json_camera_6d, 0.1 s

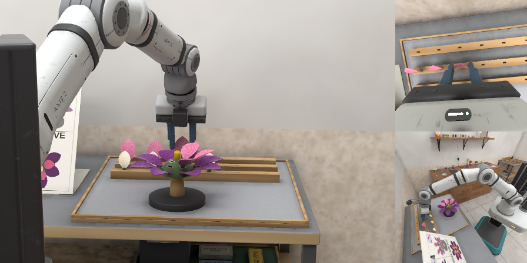R -36 28 1534, 1 82 57, 100 3 -5, 35. Camera 464, 1 -97 -23
{"arm": {"position": [-0.036, 0.028, 1.534], "rotation": [0.059, -0.568, 0.821, 0.998, 0.027, -0.053], "gripper": 0.035}}

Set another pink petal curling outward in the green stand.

{"arm": {"position": [-0.039, -0.006, 1.512], "rotation": [-0.009, -0.490, 0.872, 1.000, 0.011, 0.016], "gripper": 0.031}}
